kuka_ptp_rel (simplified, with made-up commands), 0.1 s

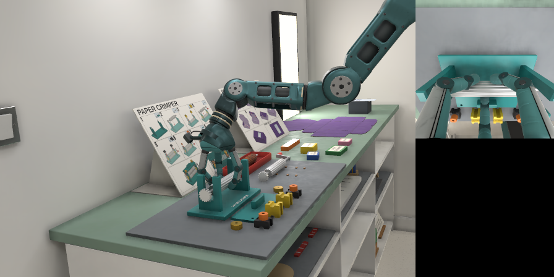R joints 11 31 65 29 -68 132, 599 -47 931, 0 0 -100, -84 -55 0, 31, tips 0 -20 151, 17 10 150, -26 15 153. Torso joints 812. Base. Camera 560 1089 1277, 6 -98 -19, -100 -4 -7

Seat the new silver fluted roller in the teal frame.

PTP_REL {A1 -0.04, A2 0.21, A3 -1.20, A4 0.20, A5 0.87, A6 -0.49}
GRIP(16.0)
